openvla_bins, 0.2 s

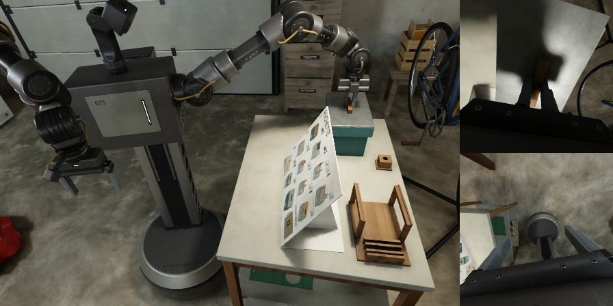R -356 96 782, 10 76 64, -99 11 3, 110. L 487 -199 1200, 10 76 64, 98 5 -21, 18. Base. Camera 846, -10 -76 -64

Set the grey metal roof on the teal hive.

128 128 128 128 128 128 255 128 128 128 128 128 128 73 128 128 128
